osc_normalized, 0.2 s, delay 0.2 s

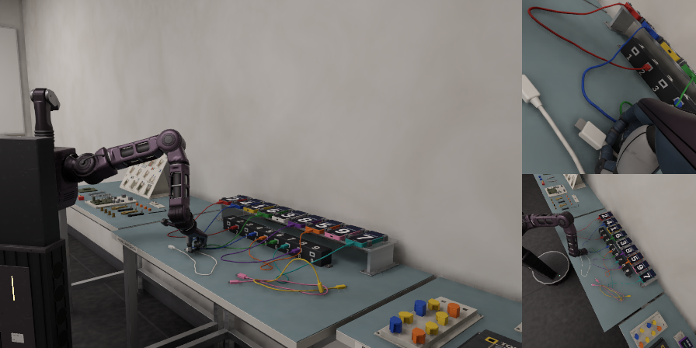R 133 -535 -2, 0 0 -100, 94 -35 0, 0, tips 15 32 90, 16 44 91, 6 36 56, -8 34 51, -17 33 46. Base. Camera -1373 -1049 569, 97 17 -17, 17 -98 1

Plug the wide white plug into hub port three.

[-0.001, 0.000, 0.090, 0.000, 0.000, 0.000, 1.00, 0.000, 0.000, 0.000, 0.000, 0.000, 0.000, 0.000, 0.003, -0.007, 0.000, 0.000, 0.000, 0.000, 0.000, 0.000, 0.000, 0.000, 0.000]
